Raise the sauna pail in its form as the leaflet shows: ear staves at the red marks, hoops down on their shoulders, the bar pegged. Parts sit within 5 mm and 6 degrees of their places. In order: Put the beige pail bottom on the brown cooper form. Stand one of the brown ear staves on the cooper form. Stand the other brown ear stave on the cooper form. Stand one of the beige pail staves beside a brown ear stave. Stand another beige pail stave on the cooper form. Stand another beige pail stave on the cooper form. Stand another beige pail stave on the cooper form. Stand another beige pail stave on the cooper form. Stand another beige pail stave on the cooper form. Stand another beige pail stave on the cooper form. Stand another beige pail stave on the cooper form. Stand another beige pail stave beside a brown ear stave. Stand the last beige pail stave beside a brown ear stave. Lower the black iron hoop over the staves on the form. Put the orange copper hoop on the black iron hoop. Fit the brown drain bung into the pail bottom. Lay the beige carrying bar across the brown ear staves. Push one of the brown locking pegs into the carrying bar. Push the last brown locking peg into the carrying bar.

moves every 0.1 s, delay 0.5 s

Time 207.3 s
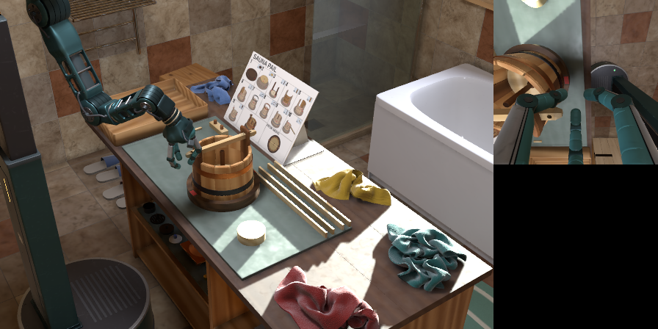C534 R447783671502600505400502503030t500477652i520511652m479512652e380754704

R508505553501487502500
R515508559501486502500
R520512561502487502500
R523513560501487501500
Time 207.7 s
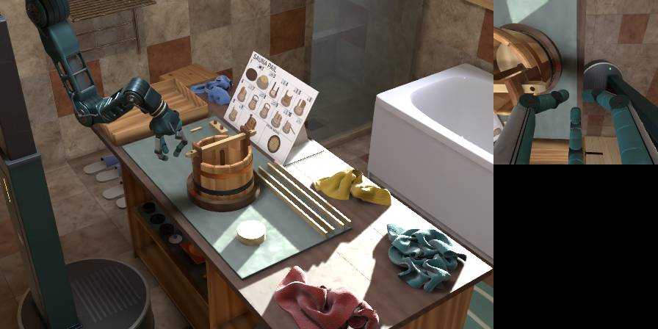C534 R438779682501600505400502493024t500479652i517510651m482510651e374757709

R525513559501488500500
R526514559501488500500
R527514558501488500500
R527514558500488500500
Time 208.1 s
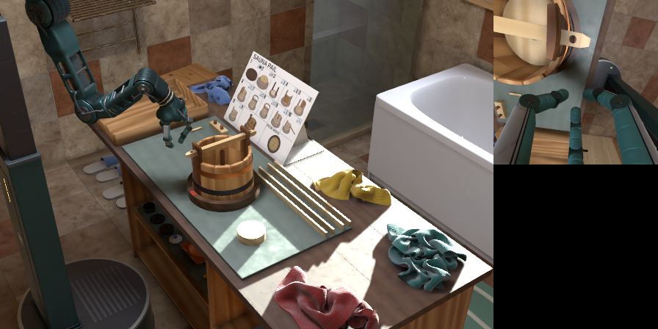C534 R443783706497600505404498474028t500478653i519511652m481511652e374759717

R526514559500489499500
R526515559500489499500
R526514559500489499500
R526513559500489498500
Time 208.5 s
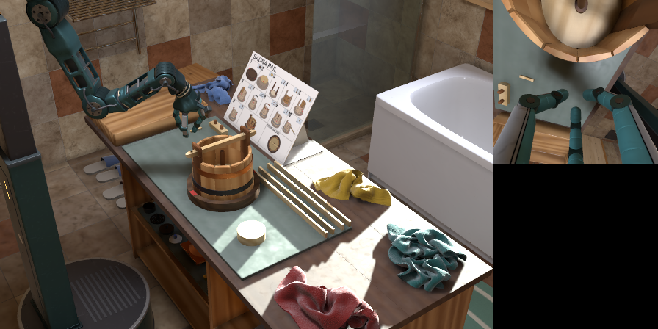C534 R453789731495600505410497457028t500478653i519511652m481511652e380757724

R525513559500490497500
R524513559500490497500
R522512556499491497500
R519510550499492496500
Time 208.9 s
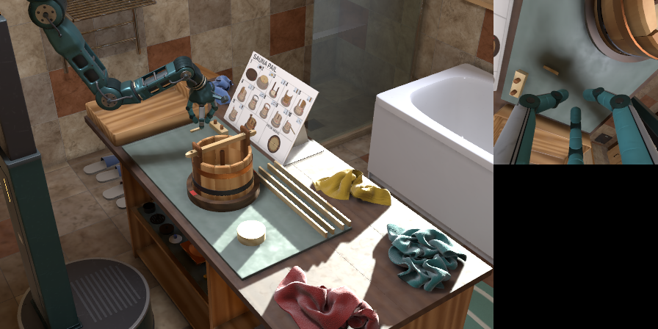C534 R463795756494600503419497442028t500478653i519511652m481511652e390753733

R514506537500494496500
R509503524501496497500
R505501510
hold
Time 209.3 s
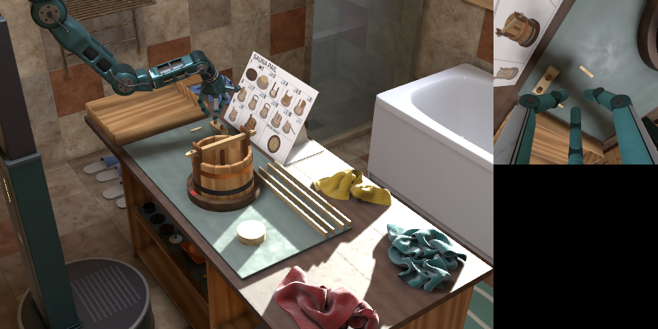C534 R473800780496600501428498431028t500478653i519511652m481511652e400744745

R501500499
R501500499500500500500
hold
R500500500
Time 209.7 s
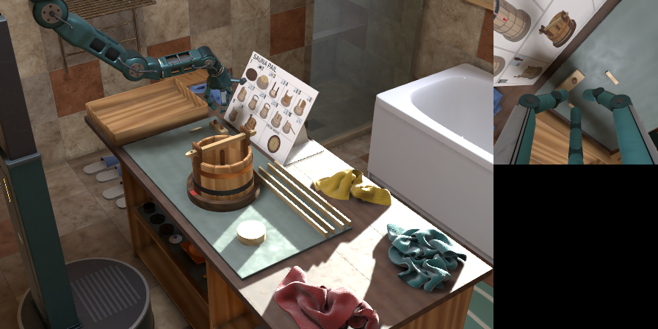C534 R477802792500600500433500426028t500478653i519511652m481511652e405737751

hold
hold
R500502500
R500509500e500509500
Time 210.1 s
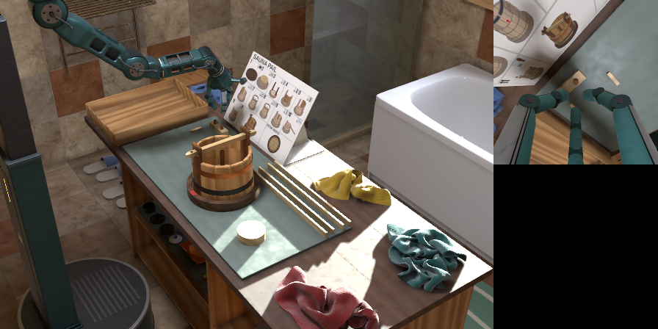C534 R477802792500600500433500426028t500478653i519511652m481511652e406737751

R500517500e500518500
R500524500e500523500
R501524501e500522501
R500522500e500522500
R500515500e499520500
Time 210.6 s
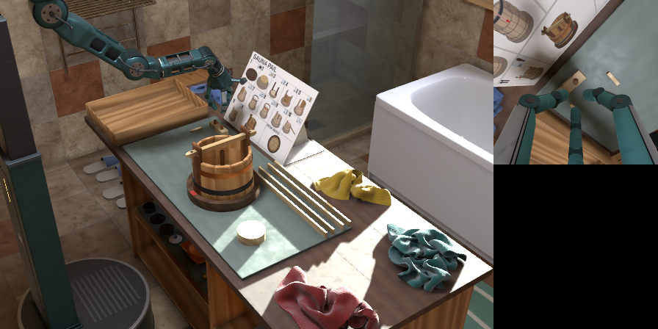C534 R477804792500600500433500426028t500478653i519511652m481511652e406738751

R500508500e499512500
Re500503500
hold
hold
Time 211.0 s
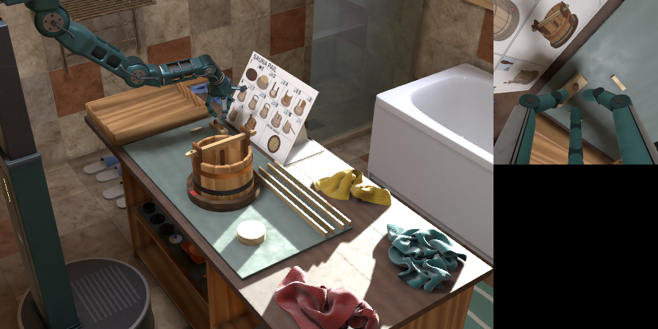C534 R477813792500600500433500426028t500478653i519511652m481511652e406748751

hold
R500507499
R500514499
R500517500
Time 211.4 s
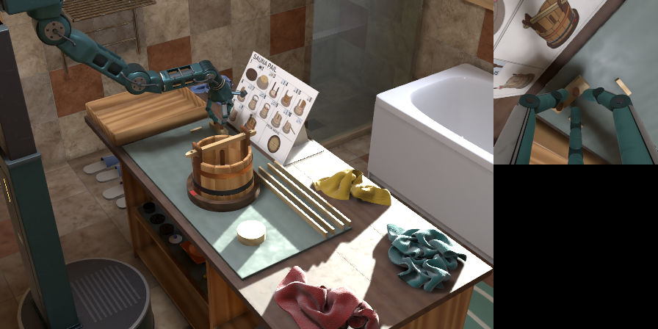C534 R477816792500600500433500426028t500478653i519511652m481511652e406751751

R500515500
R500509500
R500503500500500499500
hold
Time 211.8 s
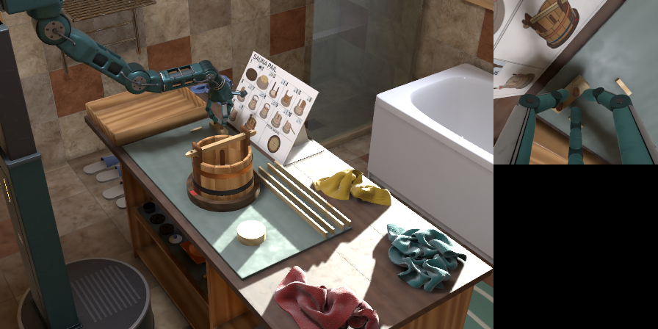C534 R477818792500600500433500426028t500478653i519511652m481511652e406750751

hold
Rt500503500i498499500m502499500
Rt500509500i493496500m507496500
Rt500502499i499499499m502499499
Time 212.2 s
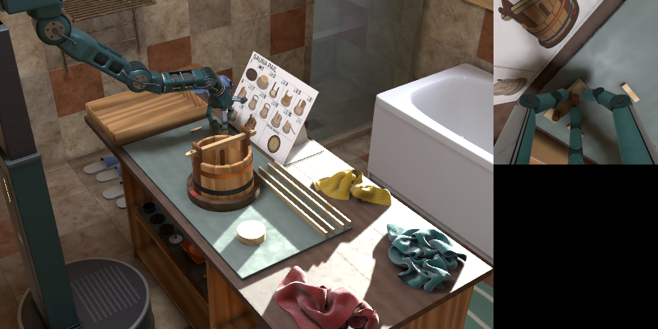C534 R477823792500600500433500426028t500478653i519511652m481511652e407749752

Rt500505498i493496497m507496497
Rt500504500i497498500m503498500
Rt500503501i498499501
Rt500503501i499499502m502499502
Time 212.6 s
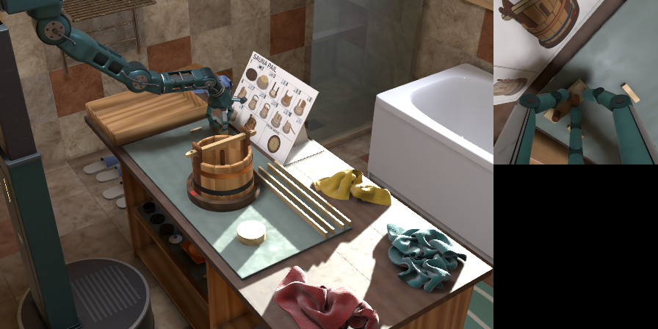C534 R477823792501600500433500426025t500480653i518511652m482510653e406749752

Rt500498500i497498500
Rt500504498i495497498m505497497
Rt500508495i491495494m510494493
R500498500t500512494i488493492m513493491
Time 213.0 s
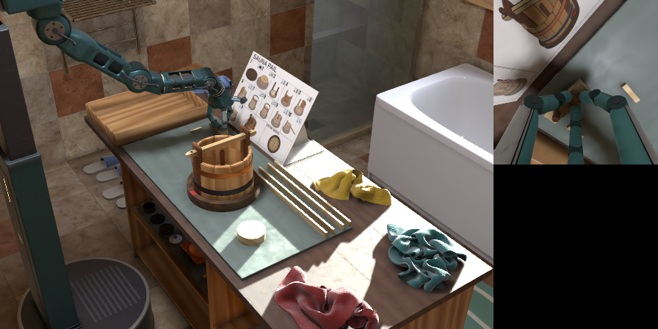C534 R477823792501600500433500426013t500486652i513507651m488507652e406749752

R500490500t500510495
R500482498m511493493
R502479492
R505480484500501501500
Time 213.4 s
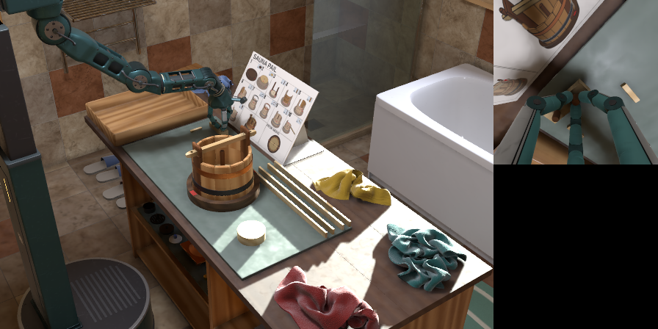C534 R477823792500600500433500426010t500486652i512507652m489506653e406749752

R511476472500503502500
R516472462500504502500
R519469455500504501500
R520468453499504501500
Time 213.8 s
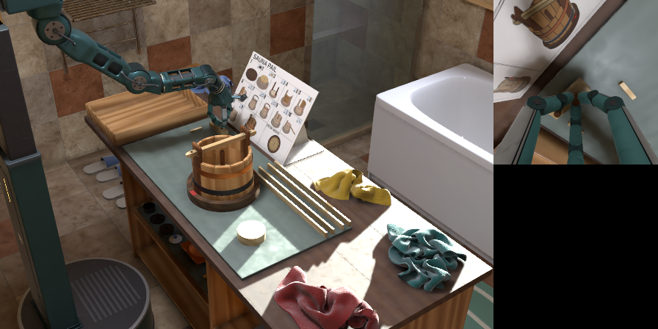C534 R477818791501600500433501426009t500487652i511506651m489506651e405751750

R520467452499505501500
R520466452500505501500
R520466452500505500500
R520466452500505499500
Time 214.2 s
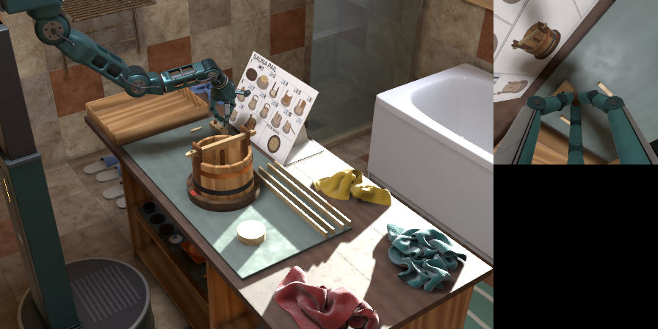C534 R482807779499600500430500429009t500487651i511506651m489506651e408751744

R519466452500505499500
R518467452500504499500
R517468451499505499500
R515469450499505499500
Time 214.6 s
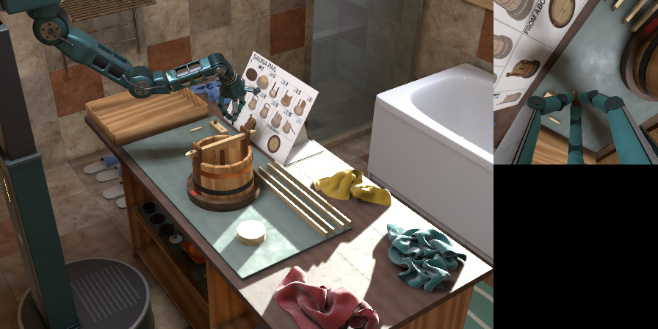C534 R491793758498600501425499434009t500487651i511506651m489506651e415745735

R512475453500505499500
R509482457500504500500
R505492466499503500500m511495494
R502499475499502500500
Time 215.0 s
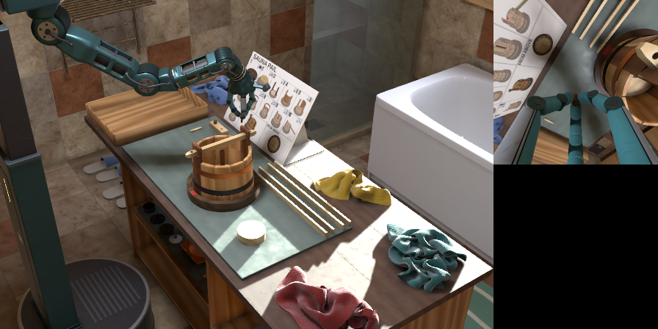C534 R499779738500600501421500439009t500487651i511506651m489506651e422737725

R500504486
R499503494500501500500
R499502499
hold
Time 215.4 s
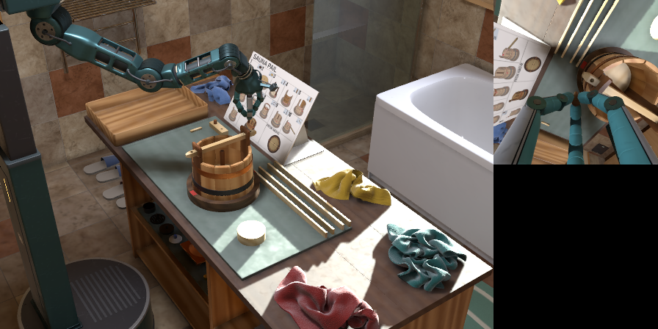C534 R504769719500600500417501445009t500488651i511506651m489506651e426729716

R500500500
hold
R500501500
R501504500
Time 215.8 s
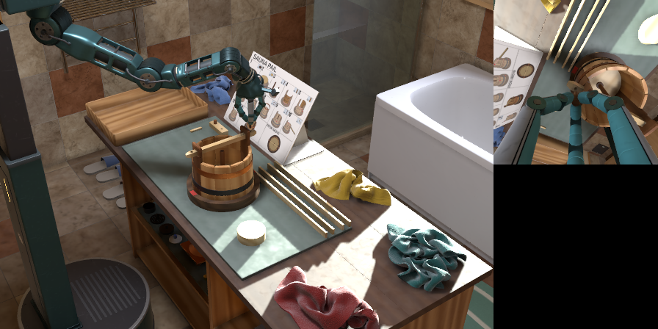C534 R504771714500600500416500446009t500488651i511506651m489506652e426729714

R501507500t500510495i488494493m511495494
R501507500i488494493m511495494
R500507500i488494493m511495494
R500506500500500501500i488494493m511495494
R500506500i488494493m511495494
R500505500i488494493m511495494
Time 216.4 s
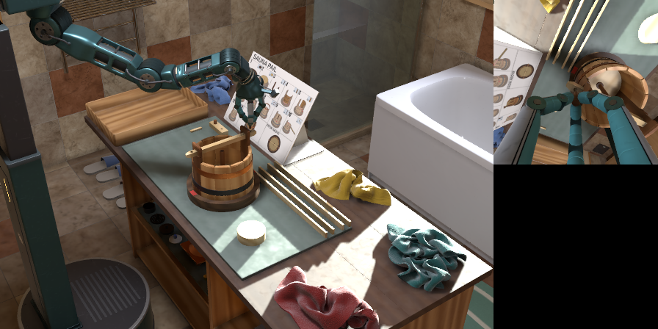C534 R504772713500600500416500446009t500488651i511506651m489506652e426729714

R500505500i488494493m511495494
Ri488494493m511496494
Ri488494493m511496494
Ri488494493m511496494
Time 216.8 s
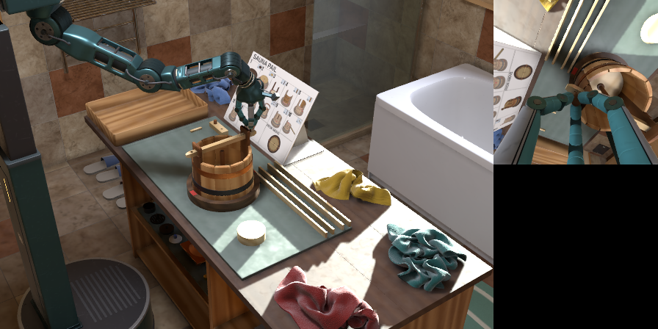C534 R505775713499600500416500446009t500488651i511506651m489506652e426729714

Ri488494493m511496494
Rt500508497i491496495m509497496
Rt500503499i497499499m503499499
Rt500499500i501500500m499500500
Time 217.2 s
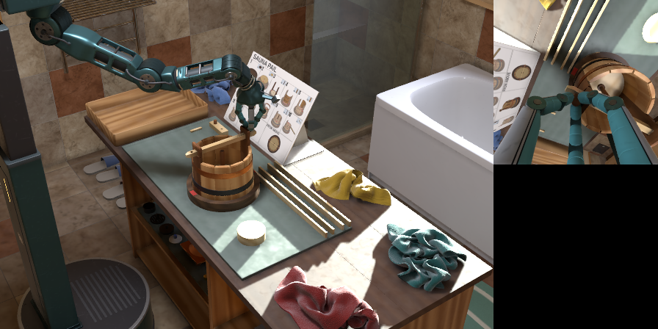C534 R505776713499600500416500446009t500488651i511506651m489506652e426729714

R500499500t500499500m499501500
R500498501t500498499i501501499m499501499
R501497501t500498499i502501499m498501499
Rt500495500i505503500m495503500
R500499500t500495501
R500498500t500496501m496502501
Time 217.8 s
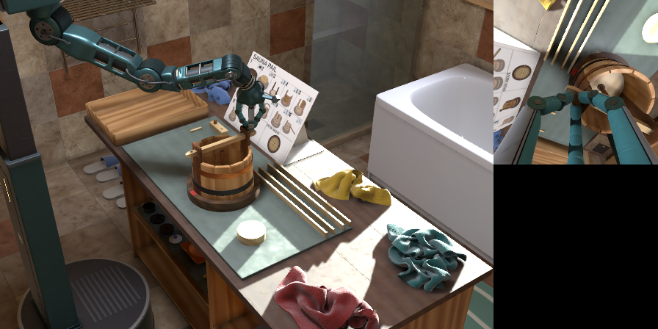C534 R505776713499600500416500446012t500486652i512507652m488507652e426729714

R500490500i502501501
R501482502
R500481508500499500500t500499500
R497486517500498500500
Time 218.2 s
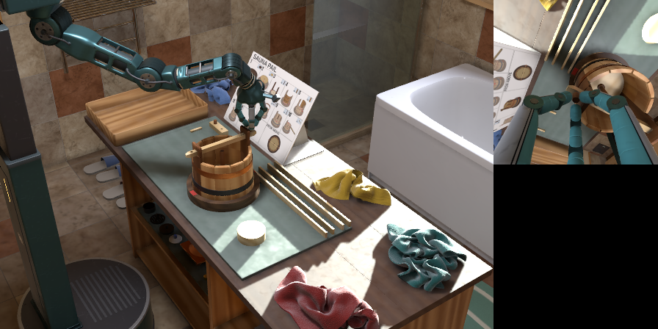C534 R505775714500600500416500446019t500482652i516509651m485509651e426729714

R494497528500497501500
R490507537500495502500
R486515546500494502500
R484521552500494502500
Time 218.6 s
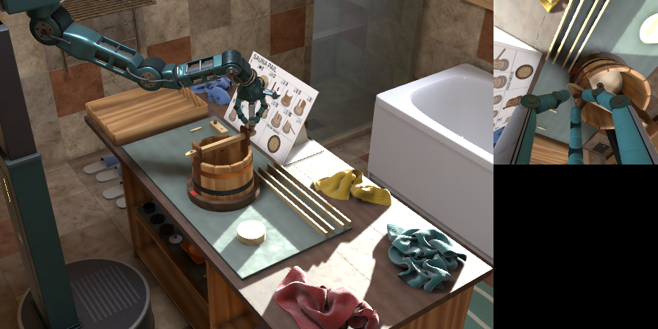C534 R505770714500600500416500446025t500480652i518511652m482510652e427727714

R482525554500494502500
R481526554500494501500
R480526553500494501500
R480527552500494501500
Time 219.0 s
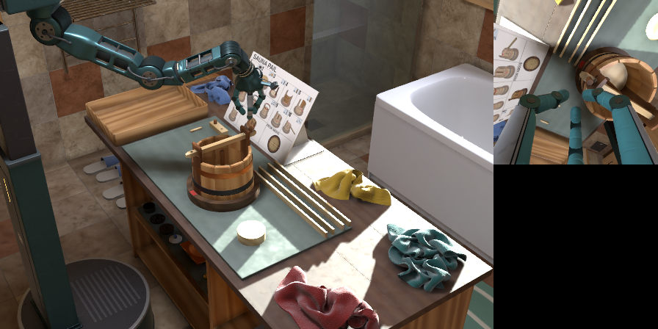C534 R502770727498600500419498442025t500479652i518511652m482510652e425732722

R480527552501494500500
R479528552501494500500
R478528551501494500500
R478528550500494499500
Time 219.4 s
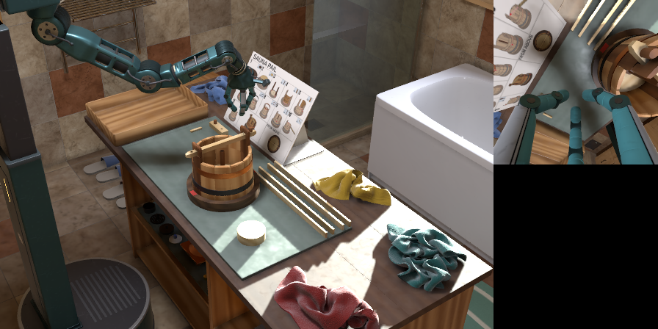C534 R494780749496600499424497435025t500479652i518511652m482510652e419741733

R478530550500494499500
R478531549501494498500
R479531544501495498500
R482530538501496498500
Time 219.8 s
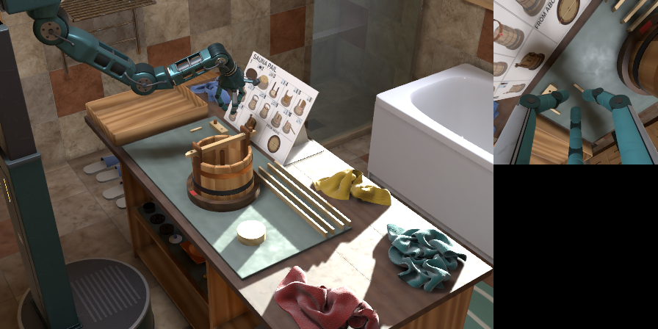C534 R485792771496600499430496428025t500479652i518511652m482510652e412747743

R487526528501498498500
R492521517501499498500
R496513509
R498507504
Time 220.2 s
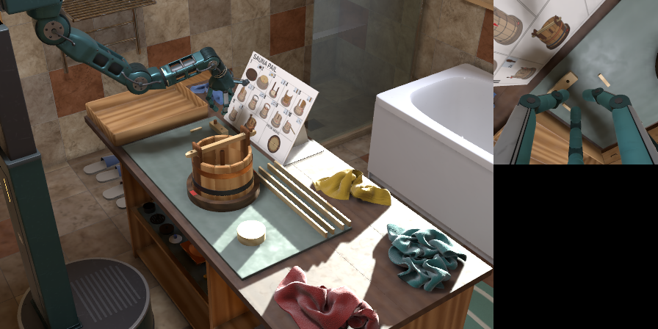C534 R475805792497600499437498422025t500479652i518511652m482510652e405751752

hold
hold
hold
R500507499t500499500i501501500m498501500
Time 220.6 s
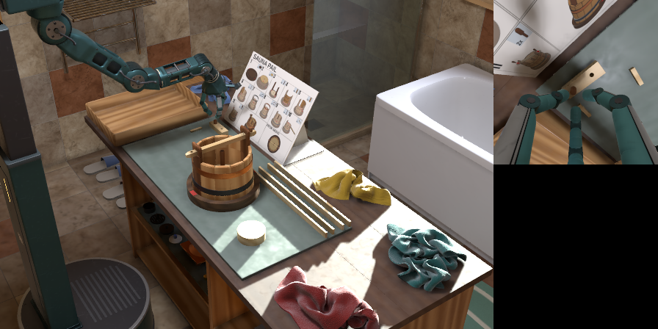C534 R470815802500600500439500421025t500479652i518511652m482510652e403751756

R501514499
R501516500500499500500
R501513500
R500508500
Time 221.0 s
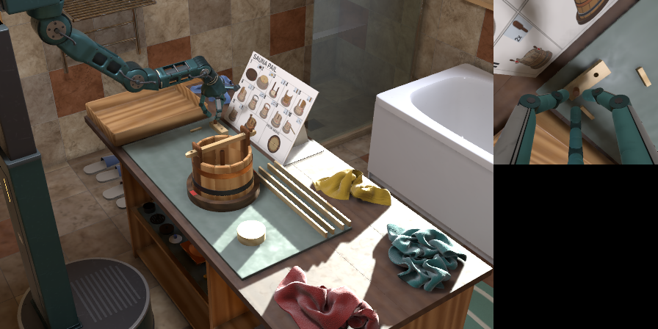C534 R470816803500600500439500421025t500479652i518511652m482510652e402751756

R500503500
hold
hold
Rt500502500i498499500m502499500
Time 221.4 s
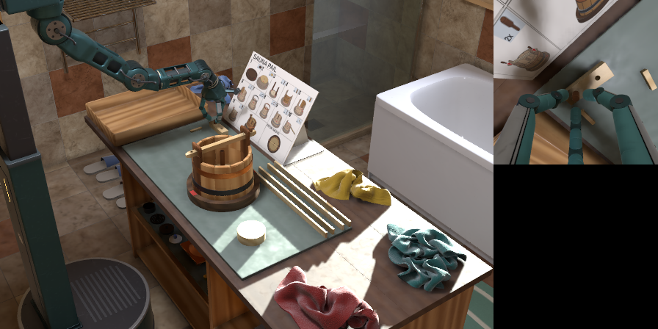C534 R470821803500600500440500420028t500478652i519511652m481511652e404750756

Rt500508500i493496500m507496500
Rt500504500i497498500m503498500
Rt500504499i494497498m505497498
Rt500502500i498499500m502499500
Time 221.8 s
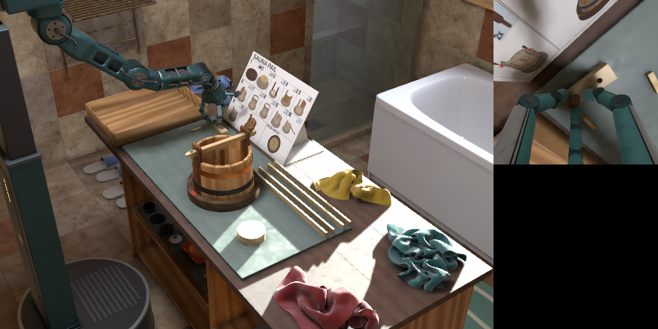C534 R470823802500600500440500420028t500478652i519511652m481511652e404749756

Rt500504500i497498500m503498500
Ri497498501m502499501
Rt500503500m503498500
Rt500502499i496498498m504498498
Rt500506496i491495494m509495494
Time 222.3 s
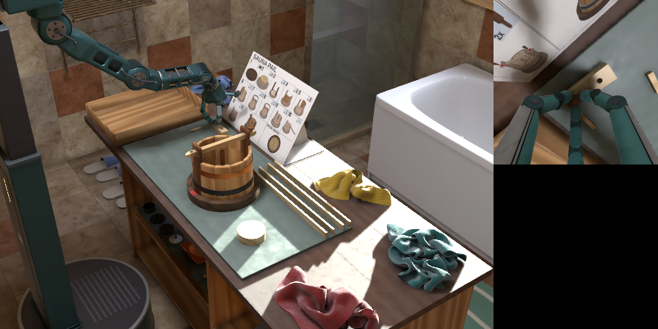C534 R470823802500600500440500420016t500484652i514508652m486508651e404750756

R500499500t500510494i487493491m513493492
R500491500t500508496i490494494m509494494
R500483500t500505498i493496496m507496496
R499476500
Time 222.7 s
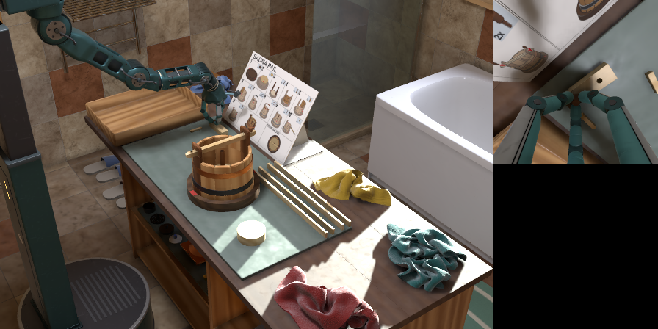C534 R470823802500600500440500420011t500487653i512507653m487507653e404750756

R499474499
R500476500
R500482500
R500490500
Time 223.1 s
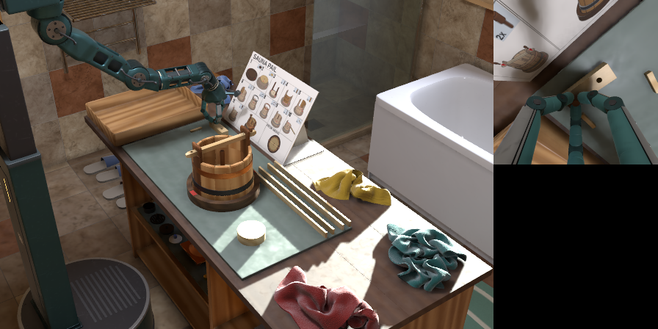C534 R470820803500600500440500420009t500488651i511506651m489507651e403750756

hold
hold
hold
B499500500
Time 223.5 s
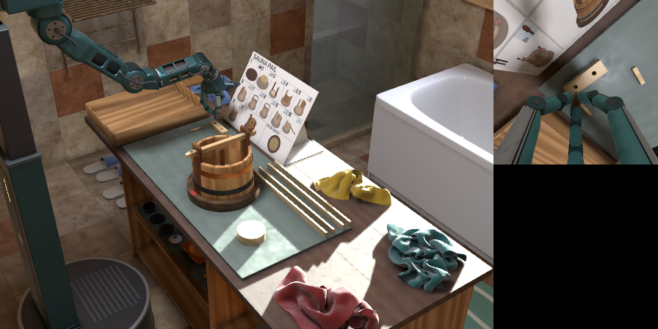C534 R470810802500600500440500420009t500487652i511506651m489507651e402752755

B492500500
B478500500
B462500500
R496496497500500499500 B450500500
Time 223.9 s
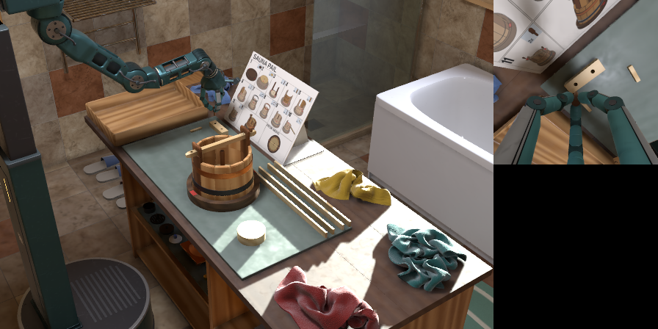C534 R470809802500600500440500420009t500487652i511506651m489507651e402752755

B443500499
B442500499
B446500499
B456500500
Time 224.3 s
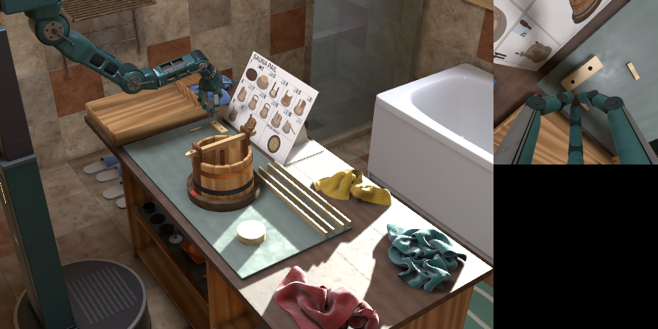C534 R465810799499600500440499420009t500487652i511506651m489507651e395751751

B470500500
B486500500
hold
hold
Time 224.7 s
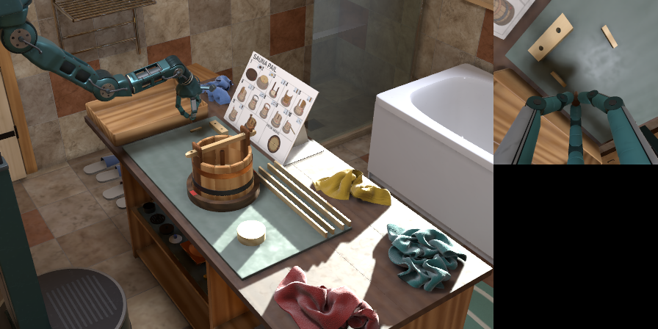C534 R443808784501600500440500420009t500487652i511506651m489507651e376752738

hold
hold
hold
hold
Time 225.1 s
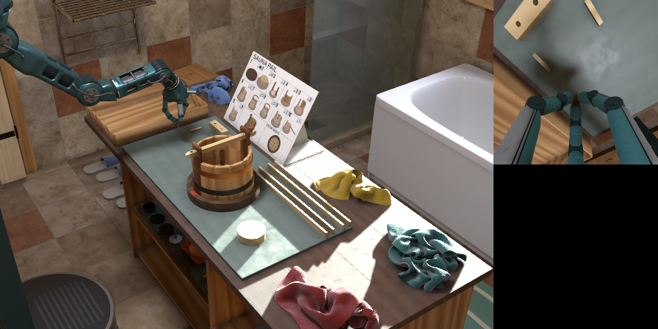C534 R436808779501600500440500420009t500487652i511506651m489507651e369752733

Rt500506497i493495496m506495497
R501501501
Ri493495496m506495496
Ri493495496m507495496
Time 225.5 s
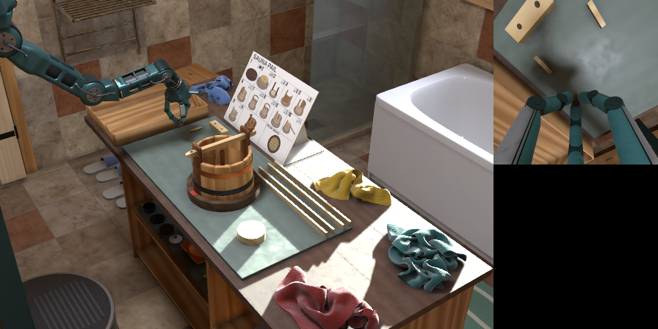C534 R437809780500600500440500420009t500487652i511506651m489507651e369751733

R500497496
R503492488500498501500i493495496m506495496
R508486476500496502500i493495496m506495496
R513479463500494503500i493495496m506495496
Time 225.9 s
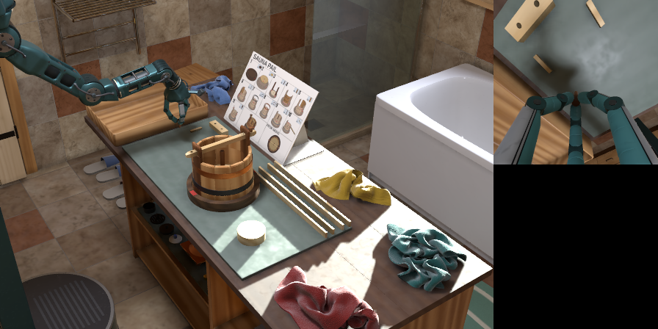C534 R437809780500600500440500420009t500488651i511506651m488507651e369752733

R515473454500493503500i493495496m506495497
R515469448500492503500i492494495m507494496
R514468445500491503500t500507496i491494494m508494495
R514468444500491503500t500508496i490493494m510493494
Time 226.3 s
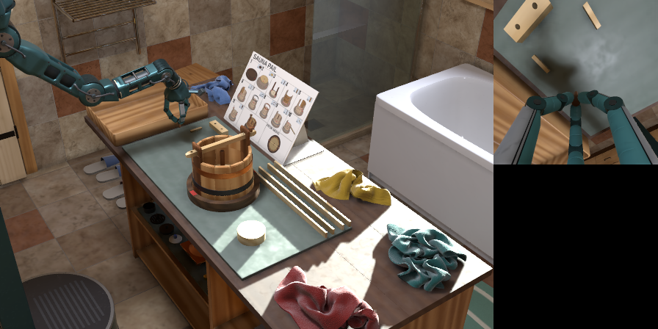C534 R439806775499600500442499419009t500488651i511506651m488507651e370751731

R513467445500491502500t500509496i489493494m510492494
R513467444500491501500i489493494m510492494
R512468444500491501500i489493493m510492494
R511469444500491501500i489493493m510492494
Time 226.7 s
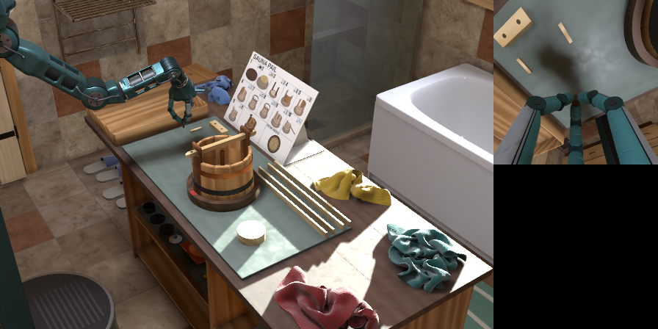C534 R445794754495600500452497412009t500488651i511506651m488507651e377749721

R509469443500491500500t500505498i493495496m506494497
R508470442501491500500i493495496m506495497
R508473442501490499500t500505497i493495496m506495496
R507478443501490498500t500506497i493495496m506494496
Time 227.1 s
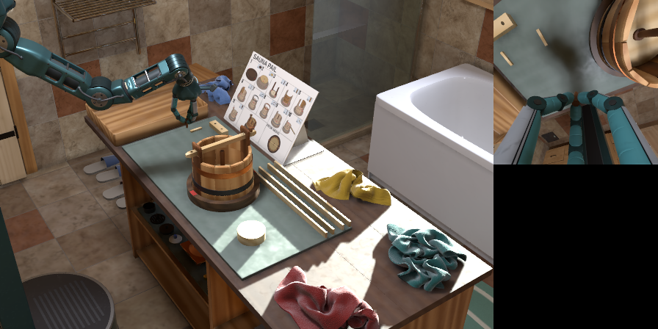C534 R451780731494600500464497407009t500488651i511506651m489507651e385742709

R505486448500491498500i493495496m506494496
R502497457500493498500i493495496m506494496
R501507467500494498500i493495496m506494496
R500516477500495498500i493495496m506494496
